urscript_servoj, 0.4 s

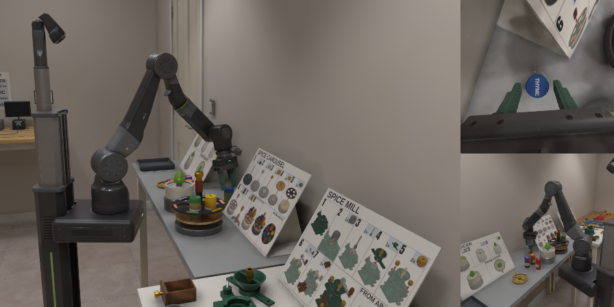R joints -28 37 97 -17 43 83, 525 131 89, 15 -14 -98, -68 -74 0, 56. Torso joints 491. Camera 474 -1651 641, 3 97 -22, 100 -3 2
servoj([-0.4950, 0.6503, 1.7006, -0.2937, 0.7433, 1.4516])
rq_move(126)
set_torso([0.491])

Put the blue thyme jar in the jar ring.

servoj([-0.4943, 0.6727, 1.7124, -0.3051, 0.7102, 1.4656])
